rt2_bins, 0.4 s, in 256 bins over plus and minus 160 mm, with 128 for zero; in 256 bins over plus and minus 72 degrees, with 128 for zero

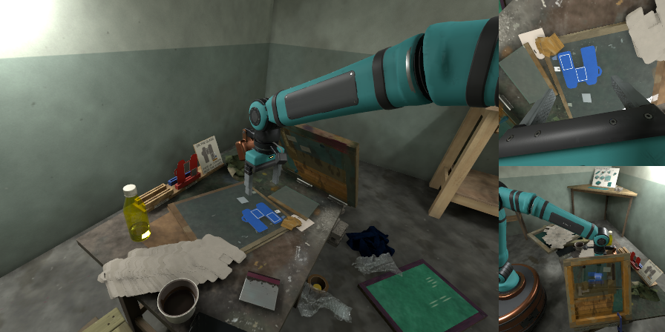R 768 -157 138, -4 1 -100, 14 99 1, 98. Camera 395 325 569, 57 -64 -52, -72 -69 6

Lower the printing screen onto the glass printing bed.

0 92 138 200 130 126 132 46
